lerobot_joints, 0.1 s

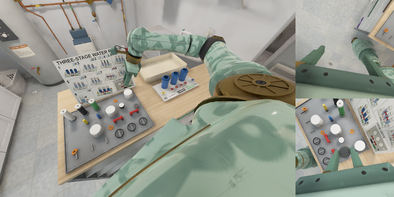R joints 76 62 -71 112 114 -86 12, 464 -238 219, 20 35 -92, 88 -48 0, 32. L joints -17 87 45 115 159 -149 86, 318 466 334, 0 0 -100, 0 -100 0, 110. Torso joints 407. Base. Head -43 52. Camera 98 -51 576, 44 -42 -79, -69 -73 0
{"right_j1.pos": 76.2, "right_j2.pos": 62.4, "right_j3.pos": -71.1, "right_j4.pos": 112.3, "right_j5.pos": 113.8, "right_j6.pos": -86.2, "right_j7.pos": 11.5, "right_grip.pos": 29, "left_j1.pos": -16.9, "left_j2.pos": 87.4, "left_j3.pos": 45.4, "left_j4.pos": 115.4, "left_j5.pos": 159.4, "left_j6.pos": -148.7, "left_j7.pos": 86.4, "left_grip.pos": 100, "t1.pos": 406.6, "forward.pos": 0.0, "left.pos": 0.0, "turn_left.pos": 0.0, "pan.pos": -43.3, "tilt.pos": 52.4}

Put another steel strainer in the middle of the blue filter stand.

{"right_j1.pos": 73.9, "right_j2.pos": 70.5, "right_j3.pos": -69.2, "right_j4.pos": 111.7, "right_j5.pos": 117.8, "right_j6.pos": -85.6, "right_j7.pos": 2.4, "right_grip.pos": 24, "left_j1.pos": -16.9, "left_j2.pos": 87.4, "left_j3.pos": 45.4, "left_j4.pos": 115.4, "left_j5.pos": 159.4, "left_j6.pos": -148.7, "left_j7.pos": 86.5, "left_grip.pos": 100, "t1.pos": 406.6, "forward.pos": 0.0, "left.pos": 0.0, "turn_left.pos": 0.0, "pan.pos": -43.3, "tilt.pos": 52.4}
